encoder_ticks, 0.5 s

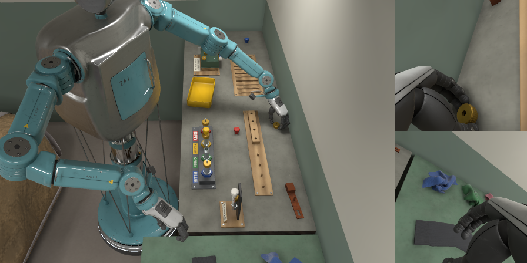R joints 87 67 -106 103 51 -43 55, 509 -360 202, 0 0 -100, 100 0 0, 42, tips 15 18 124, 24 75 126, 7 76 125. L joints 54 37 -77 31 116 -26 -48, 569 418 16, 0 0 -100, -97 26 0, 33, tips 15 -23 124, 24 -70 126, 7 -71 125. Torso joints 419. Base. Camera 843 -773 1139, -36 61 -71, 87 50 -1
3042,2813,841,3215,2629,1554,2679,42,15,18,124,24,75,126,7,76,125,2663,2466,1169,2396,3368,1748,1503,33,15,-23,124,24,-70,126,7,-71,125,419,0,0,2048

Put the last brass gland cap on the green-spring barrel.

3042,2813,841,3215,2629,1554,2679,42,15,18,124,24,75,125,7,76,125,2664,2467,1168,2396,3367,1748,1504,23,15,-25,124,24,-66,126,7,-62,125,419,0,0,2048
